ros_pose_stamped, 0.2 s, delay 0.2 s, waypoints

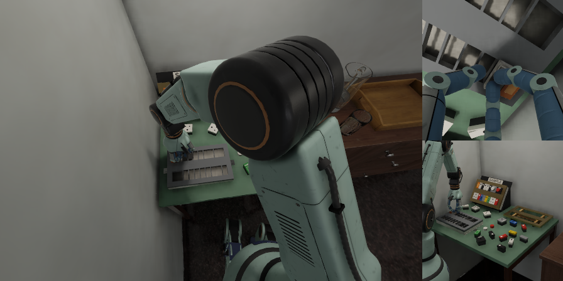R 306 378 56, -8 -1 -100, -26 96 1, 9, tips 0 -18 147, 9 5 142, -8 5 142. Base. Camera 40 217 666, 50 7 -87, 13 -99 0
pose: {position: {x: 0.3063, y: 0.3781, z: 0.0558}, orientation: {x: 0.133, y: -0.990, z: 0.001, w: 0.040}}
gripper: {position: 0.0095}
thumb: {thumb_x: 0.0000, thumb_y: -0.0182, thumb_z: 0.1467}
index: {index_x: 0.0089, index_y: 0.0054, index_z: 0.1424}
middle: {middle_x: -0.0081, middle_y: 0.0052, middle_z: 0.1424}
base: {forward: 0.0000, left: 0.0000, turn_left: 0.000}

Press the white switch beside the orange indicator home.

pose: {position: {x: 0.3046, y: 0.3779, z: 0.0563}, orientation: {x: 0.132, y: -0.990, z: 0.005, w: 0.041}}
gripper: {position: 0.0692}
thumb: {thumb_x: 0.0000, thumb_y: -0.0293, thumb_z: 0.1459}
index: {index_x: 0.0447, index_y: 0.0265, index_z: 0.1493}
middle: {middle_x: -0.0437, middle_y: 0.0254, middle_z: 0.1493}
base: {forward: 0.0002, left: 0.0004, turn_left: 0.000}
